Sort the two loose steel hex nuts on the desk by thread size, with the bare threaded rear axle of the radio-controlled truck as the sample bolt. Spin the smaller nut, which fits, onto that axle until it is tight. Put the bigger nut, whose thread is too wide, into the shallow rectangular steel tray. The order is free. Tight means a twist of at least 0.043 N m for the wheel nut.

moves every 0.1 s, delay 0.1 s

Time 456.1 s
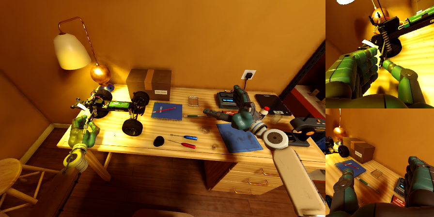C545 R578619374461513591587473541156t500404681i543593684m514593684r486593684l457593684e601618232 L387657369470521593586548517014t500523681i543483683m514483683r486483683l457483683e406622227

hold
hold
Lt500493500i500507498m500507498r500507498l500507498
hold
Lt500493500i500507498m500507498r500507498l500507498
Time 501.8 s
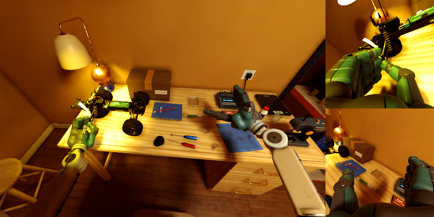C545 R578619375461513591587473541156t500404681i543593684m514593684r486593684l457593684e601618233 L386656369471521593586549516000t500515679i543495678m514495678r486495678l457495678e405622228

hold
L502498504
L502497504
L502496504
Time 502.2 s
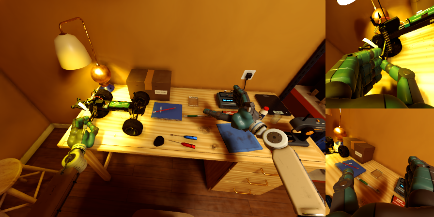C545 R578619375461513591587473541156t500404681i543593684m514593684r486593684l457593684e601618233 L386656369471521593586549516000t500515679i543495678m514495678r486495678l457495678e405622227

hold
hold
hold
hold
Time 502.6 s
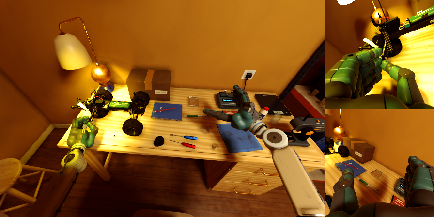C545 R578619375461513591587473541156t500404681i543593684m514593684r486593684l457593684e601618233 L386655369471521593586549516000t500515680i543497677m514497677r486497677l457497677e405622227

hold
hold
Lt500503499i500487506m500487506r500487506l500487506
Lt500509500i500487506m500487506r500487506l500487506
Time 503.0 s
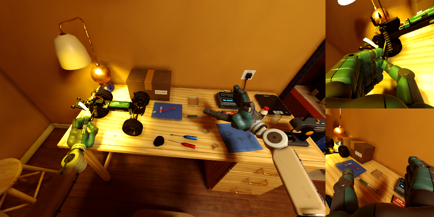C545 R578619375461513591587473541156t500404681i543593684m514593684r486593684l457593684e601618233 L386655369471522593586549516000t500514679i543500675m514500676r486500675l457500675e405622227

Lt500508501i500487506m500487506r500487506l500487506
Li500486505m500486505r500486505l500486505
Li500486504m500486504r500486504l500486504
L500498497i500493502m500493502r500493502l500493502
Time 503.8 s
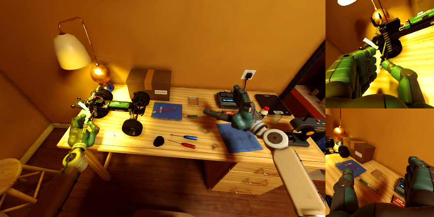C545 R578619374461513591587473542156t500404681i543593684m514593684r486593684l457593684e601618232 L387655369470521593586548517015t500521680i543480684m514480684r486480684l457480684e406622227

L500498499
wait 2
L500501501
L500503504
hold
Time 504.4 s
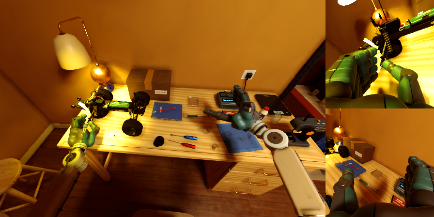C545 R578619374461513591587473541156t500404681i543593684m514593684r486593684l457593684e601618232 L387656370470521593586548517014t500522680i543482684m514482684r486482684l457482684e406622228

hold
hold
Lt500489499i500511497m500511497r500511497l500511497
L500499499i500514495m500514495r500514495l500514495
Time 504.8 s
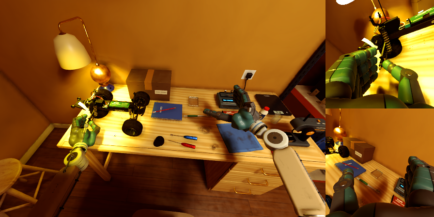C545 R578619374461513591587473541156t500404681i543593684m514593684r486593684l457593684e601618232 L387656371470521593586548517013t500522680i543482684m514482684r486482684l457482684e406622228

Li500513495m500513495r500513495l500513495
Lt500486497i500513494m500513494r500513494l500513494
Lt500484496i500513494m500513494r500513494l500513494
Lt500483495i500513494m500513494r500513494l500513494
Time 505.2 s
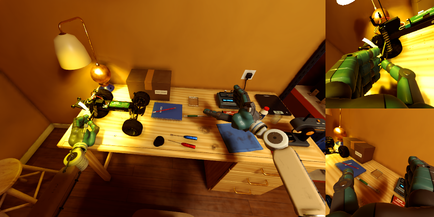C545 R578619374461513591587473541156t500404681i543593684m514593684r486593684l457593684e601618232 L386656371471520593586548517001t500518681i543491681m514491681r486491681l457491681e406622229

Lt500480493r500513494
Lt500478490i500513494m500513494l500513494
hold
hold
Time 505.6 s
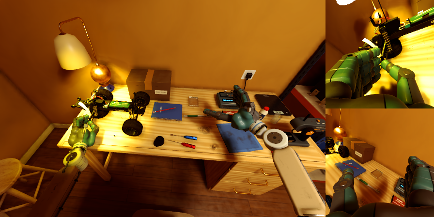C545 R578619374461513591587473541156t500404681i543593684m514593684r486593684l457593684e601618232 L386656371471521593586548516000t500518681i543491681m514491681r486491681l457491681e405622229

Lt500482493
Lt500482493
L501499500
L501498501
L501498501
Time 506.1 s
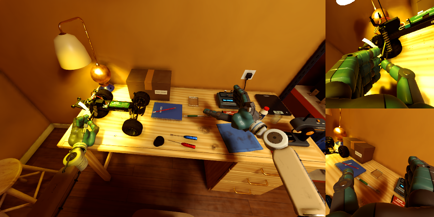C545 R578619374461513591587473541156t500404681i543593684m514593684r486593684l457593684e601618232 L387656371471521593586548516000t500518681i543491681m514491681r486491681l457491681e405622229

hold
L501500500t500483493i500513494m500513494r500513494l500513494
Li500513493m500513493r500513493l500513493
Lt500483492
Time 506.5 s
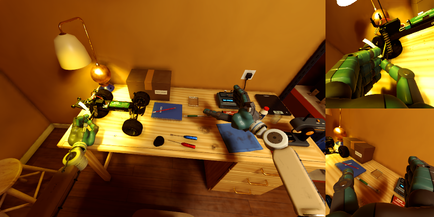C545 R578619374461513591587473541156t500404681i543593684m514593684r486593684l457593684e601618232 L386655371471521593586549516000t500516681i543494680m514494680r486493680l457494680e405622229

hold
Li500513493m500513493r500513493l500513493
hold
L501501500
hold
L502500500
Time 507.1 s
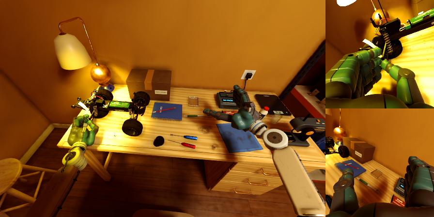C545 R578619374461513591587473541156t500404681i543593684m514593684r486593684l457593684e601618233 L386655371471521594586549516000t500516681i543494680m514494680r486494680l457494680e405622229

L502499500
hold
hold
L502498500r500513493
Li500513493
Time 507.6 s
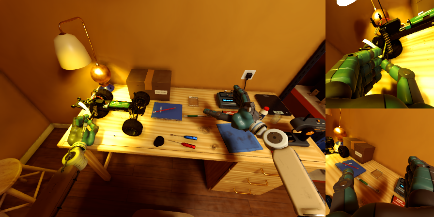C545 R578619374461513591587473541156t500404681i543593684m514593684r486593684l457593684e601618232 L386655371471521593586549516000t500516681i543495679m514495679r486495679l457495679e405622229

L502498500m500513493l500513493
L502497500
hold
Li500513493r500513493
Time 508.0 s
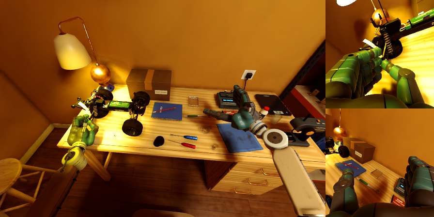C545 R578619374461513591587473541156t500404681i543593684m514593684r486593684l457593684e601618232 L386655371471521593586549516000t500517681i543496679m514496679r486495679l457496679e405622228

Li500512493m500512493r500513493l500512493
Li500507495m500507495r500507495l500507495
Li500503497m500503497r500503497l500503497
Li500502499m500502499r500502499l500501499
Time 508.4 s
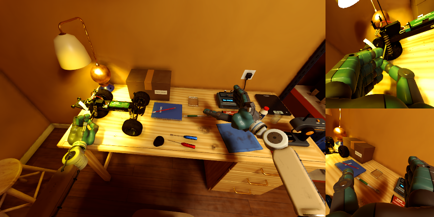C545 R578619374461513591587473541156t500404681i543593684m514593684r486593684l457593684e601618232 L387653371471520593586548516000t500514679i543500677m514500677r486500677l457500677e405622229

Li500502499m500502499r500502499
Lt500491496i500495504m500495504r500495504l500495504
Lt500505500i500487506m500487506r500487506l500487506
L499502499t500509501i500487505m500487505r500487505l500487505
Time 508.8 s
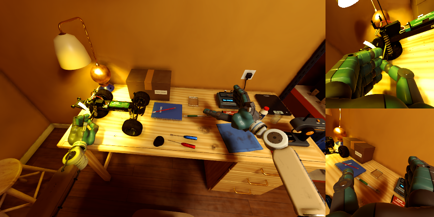C545 R578619374461513591587473541156t500404681i543593684m514593684r486593684l457593684e601618232 L387654371471520593586548517000t500512679i543496678m514496678r486496678l457496678e405622229

Lt500510501i500490503m500490503r500490503l500490503
Lt500517503i500494502m500494502r500494502l500494502
Lt500517503i500498501m500498501r500498501l500498501
Lt500506501
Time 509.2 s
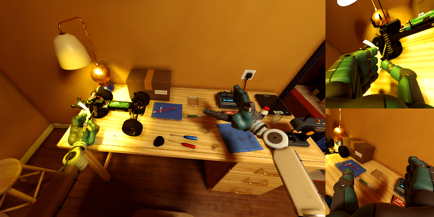C545 R578619374461513591587473541156t500404681i543593684m514593684r486593684l457593684e601618232 L387655371470521593586548517011t500520680i543483683m514483683r486483683l457483683e405622228

Lt500499500
Lt500495500
hold
Lt500497500
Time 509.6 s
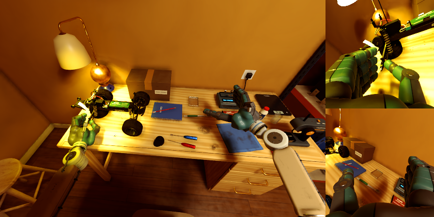C545 R578619374461513591587473541156t500404681i543593684m514593684r486593684l457593684e601618232 L387655371470521593586548517018t500526681i543482684m514482684r486482684l457482684e405622228

hold
hold
L499497489
L498496478
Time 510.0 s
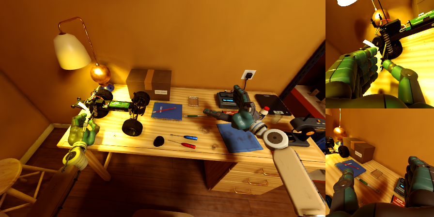C545 R578619374461513591587473541156t500404681i543593684m514593684r486593684l457593684e601618232 L387654370471521593586548517015t500523681i543482684m514482684r486482684l457482684e405622228

L497496473
L498495475
L499497485
L499498495
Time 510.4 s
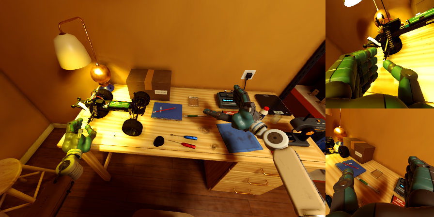C545 R578619374461513591587473541156t500404681i543593684m514593684r486593684l457593684e601618232 L386653360471521593586548516015t500523681i543482684m514482684r486482684l457482684e404620219

hold
hold
Lt500488498i500495499m500495499r500495499l500495499
Lt500482493
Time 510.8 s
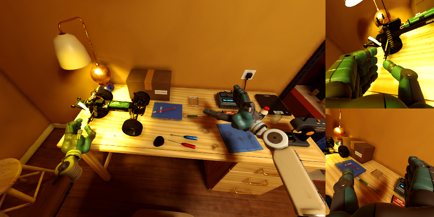C545 R578619374461513591587473541156t500404681i543593684m514593684r486593684l457593684e601618232 L386653359471521593586548517015t500523681i543482684m514482684r486482684l457482684e404620217

Lt500482493i500494500m500494500r500494500l500494500
Lt500483493i500493501m500493501r500493501l500493501
Lt500486494i500492501m500492501r500492501l500492501
Lt500489495i500492500m500492500r500492500l500492500
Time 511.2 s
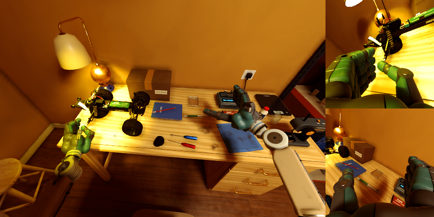C545 R578619374461513591587473541156t500404681i543593684m514593684r486593684l457593684e601618232 L386653359470521593586548517004t500504674i543475684m514475684r486475684l457475684e404620217

Li500493500m500493500r500493500l500493500
Li500492500m500492500r500492500l500492500
Li500492500m500492500r500492500l500492500
Li500492500m500492500r500492500l500492500
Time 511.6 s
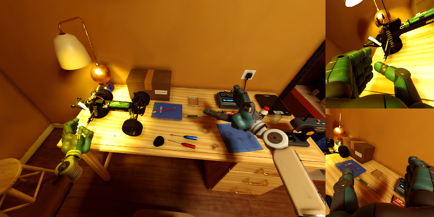C545 R578619374461513591587473541156t500404681i543593684m514593684r486593684l457593684e601618232 L386653360470521593586548517006t500496671i543465684m514465684r486465684l457465684e404620217

Li500492500m500492500r500492500l500492500
Li500492500m500492500r500492500l500492500
Li500493500m500493500r500493500l500493500
L500497497498503502500
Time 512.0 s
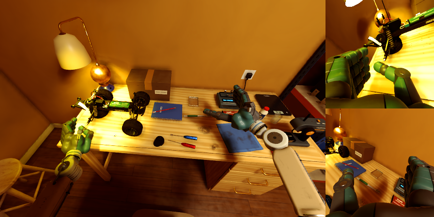C545 R578619374461513591587473541156t500404681i543593684m514593684r486593684l457593684e601618232 L386653360470521593586548517015t500496670i543455684m514455684r486455684l457455684e404620217

L500496494495506504500
L501495492493508506500
L502495492492510507500
L504494492491511508500
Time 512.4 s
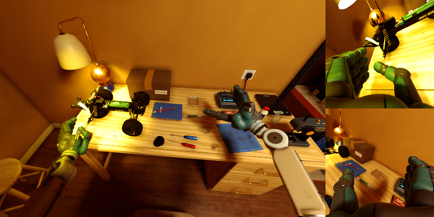C545 R578619374461513591587473541156t500404681i543593684m514593684r486593684l457593684e601618232 L386652357478527594584555504017t500496670i543453684m514453684r486453684l457453684e399617215

L506495491490512509500
L509496492490512509500
L510497493490512509500
L512498493489512508500
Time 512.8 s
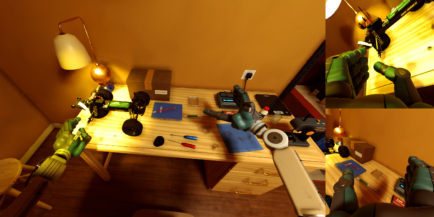C545 R578619374461513591587473541156t500404681i543593684m514593684r486593684l457593684e601618232 L389651354490538592574564481018t500496670i543452684m514452684r486452684l457452684e389610213

L514498494489513508500
L515498495490513509500
L515499496490512509500
L517500496489513508500
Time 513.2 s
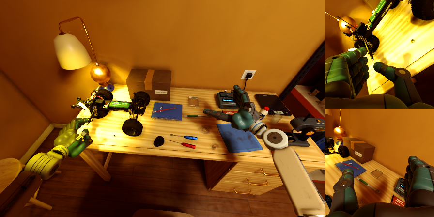C545 R578619374461513591587473541156t500404681i543593684m514593684r486593684l457593684e601618232 L396651352500552585560569458018t500496670i543452684m514452684r486452684l457452684e383606214

L517501497489513508500
L518502498490512508500
L519503498490512508500
L518504499490512508500
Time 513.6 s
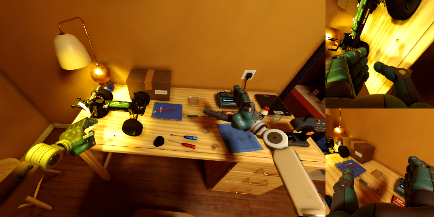C545 R578619374461513591587473541156t500404681i543593684m514593684r486593684l457593684e601618232 L403653351507565575541567438018t500496670i543452684m514452684r486452684l457452684e381606219

L518504500489512509500
L518505502489512509500
L518506503490512508500
L516507503490512508500
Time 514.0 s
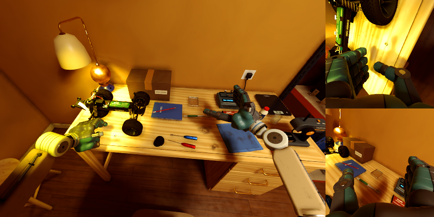C545 R578619374461513591587473541156t500404681i543593684m514593684r486593684l457593684e601618232 L411656351510578562519560422018t500496670i543452684m514452684r486452684l457452684e385610228

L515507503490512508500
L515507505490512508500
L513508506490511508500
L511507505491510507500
